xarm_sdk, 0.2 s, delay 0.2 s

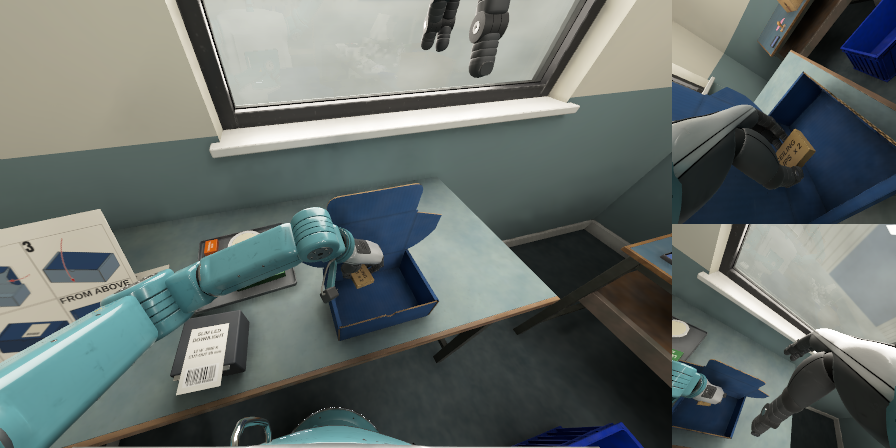R 397 -108 544, 0 0 -100, 100 0 0, 96, tips 15 -12 123, 21 106 124, 4 106 125. L 427 -56 114, 18 7 -98, -34 94 1, 40, tips 15 -20 124, 21 -76 125, 4 -74 125. Base. Head 0 46. Camera 137 0 578, 69 0 -72, 0 -100 0
right.set_servo_cartesian([397.3, -107.8, 543.7, -180.0, 0.0, 90.0])
right.set_gripper_position(850)
right.move_thumb(15.0, -12.0, 123.1)
right.move_index(21.2, 105.6, 124.2)
right.move_middle(4.0, 106.3, 125.3)
left.set_servo_cartesian([427.0, -56.0, 113.7, 179.6, 10.9, -160.5])
left.set_gripper_position(355)
left.move_thumb(15.2, -19.7, 124.1)
left.move_index(20.6, -75.6, 124.8)
left.move_middle(4.1, -74.1, 125.5)
base.move(0.0, 0.0, 0.0)
head.move(0.0, 46.1)

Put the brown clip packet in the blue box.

right.set_servo_cartesian([397.4, -107.8, 543.6, -180.0, 0.0, 90.0])
left.set_servo_cartesian([434.1, -55.4, 58.9, 179.7, 10.9, -160.4])
left.set_gripper_position(225)
left.move_thumb(15.3, -29.9, 122.3)
left.move_index(20.3, -72.0, 124.0)
left.move_middle(4.3, -67.4, 123.5)
